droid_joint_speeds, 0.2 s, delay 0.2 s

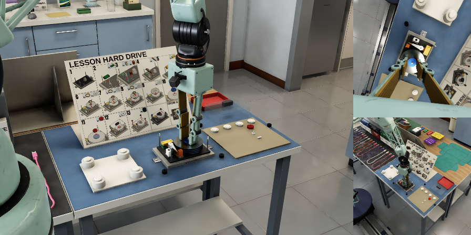R joints -12 56 106 0 18 20, 762 158 63, 0 0 -100, 14 99 0, 33. Torso joints 288. Base. Camera -110 -517 665, 69 57 -44, 64 -77 0

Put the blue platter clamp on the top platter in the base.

[0.00, 0.00, 0.00, 0.00, 0.00, 0.00, 0.73, 0.000, 0.000, 0.000, 0.00]
